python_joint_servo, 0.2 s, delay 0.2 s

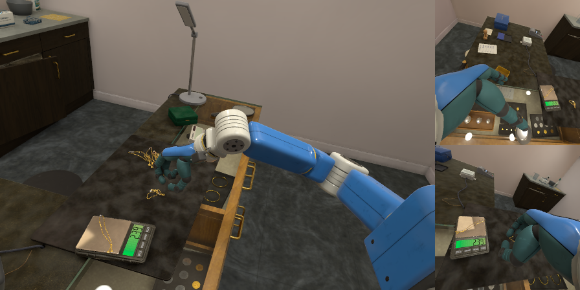R joints 14 72 4 113 58 -78 61, 558 -404 138, 16 28 -95, 87 -50 0, 4, tips 17 33 107, 18 61 108, 6 44 75. L joints 68 45 -32 111 71 -89 112, 560 0 278, -4 -76 -64, -86 -30 42, 96, tips 15 12 123, 21 -106 124, 4 -106 125. Torso joints 606. Camera 393 106 611, 10 -84 -53, -97 -20 13
right.servo_j([0.243, 1.254, 0.067, 1.979, 1.013, -1.357, 1.067])
right.gripper.move(0.004)
right.move_thumb(0.017, 0.033, 0.107)
right.move_index(0.018, 0.061, 0.108)
right.move_middle(0.006, 0.044, 0.075)
left.servo_j([1.193, 0.784, -0.553, 1.929, 1.238, -1.549, 1.952])
left.gripper.move(0.096)
left.move_thumb(0.015, 0.012, 0.123)
left.move_index(0.021, -0.106, 0.124)
left.move_middle(0.004, -0.106, 0.125)
torso.move(0.606)

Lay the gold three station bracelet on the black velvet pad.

right.servo_j([0.472, 1.174, -0.290, 1.880, 0.995, -1.208, 0.714])
right.move_index(0.018, 0.061, 0.107)
left.servo_j([1.193, 0.784, -0.553, 1.930, 1.238, -1.549, 1.953])
